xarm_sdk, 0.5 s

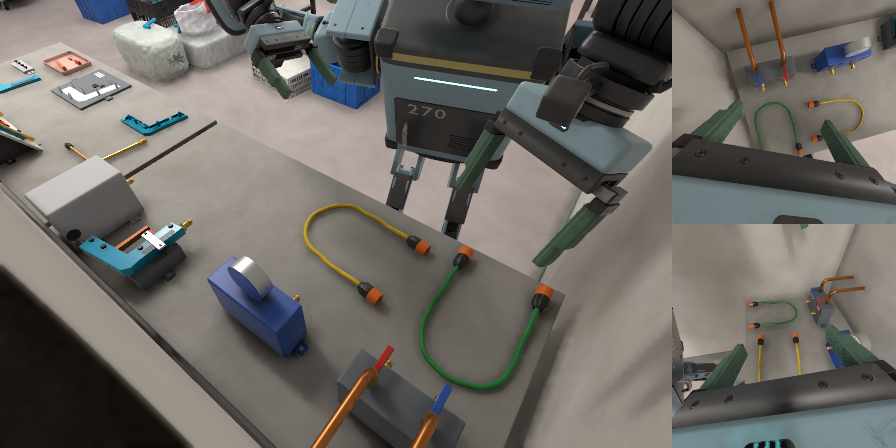R 355 -245 385, 40 77 -50, 91 -35 21, 110. L 615 100 426, 26 -24 -94, -68 -73 0, 110. Base. Camera 919 30 718, -60 -25 -76, -35 94 -3
right.set_servo_cartesian([355.5, -244.7, 385.1, 157.2, -57.3, 88.8])
right.set_gripper_position(850)
left.set_servo_cartesian([614.5, 100.4, 425.6, 179.9, -20.7, -43.1])
left.set_gripper_position(850)
base.move(0.0, 0.0, 0.0)

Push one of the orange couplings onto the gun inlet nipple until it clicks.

right.set_servo_cartesian([354.9, -246.5, 384.9, 157.2, -57.4, 88.8])
left.set_servo_cartesian([614.0, 98.5, 426.1, 180.0, -20.6, -43.2])
base.move(-9.4, -61.2, -0.7)
